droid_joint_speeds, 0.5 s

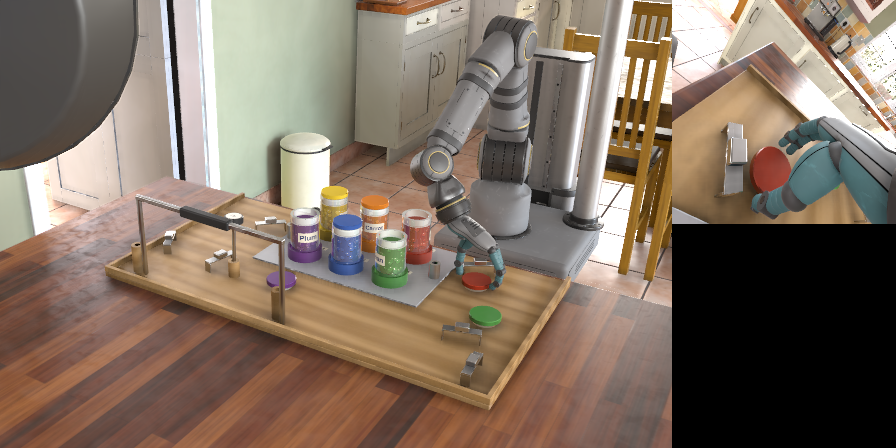R joints -15 7 -22 126 49 57 -117, 381 75 32, 0 0 -100, 18 98 0, 61, tips 13 3 104, 20 76 105, 5 76 105. Torso joints 533. Base. Camera 1581 474 705, -78 -46 -42, -51 86 2

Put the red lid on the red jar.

[0.00, 0.00, 0.00, 0.00, 0.01, 0.00, -0.01, 0.39, 0.000, 0.013, 0.000, 0.000, -0.013, 0.000, 0.000, -0.012, 0.000, 0.000, 0.000, 0.000, 0.000]
